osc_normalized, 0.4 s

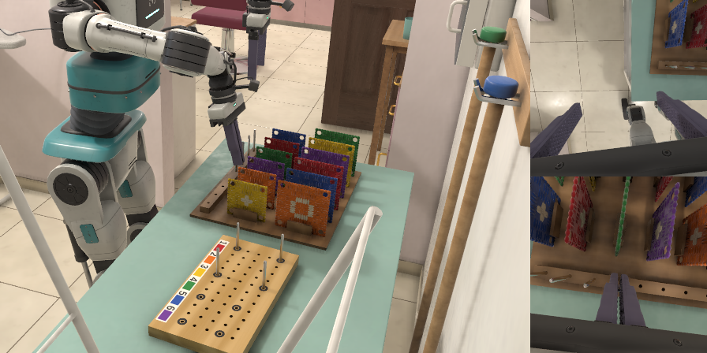R 403 -83 61, 26 -5 -97, -17 -99 0, 5. L 391 203 222, 0 0 -100, 0 -100 0, 128. Base. Camera 668 -1453 775, -12 87 -48, 98 17 6

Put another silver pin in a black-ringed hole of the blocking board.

[-0.034, -0.100, 0.253, 0.012, 0.056, 0.000, 1.00, 0.000, 0.000, 0.000, 0.000, 0.000, 0.000, -1.00, 0.000, 0.000, 0.000]
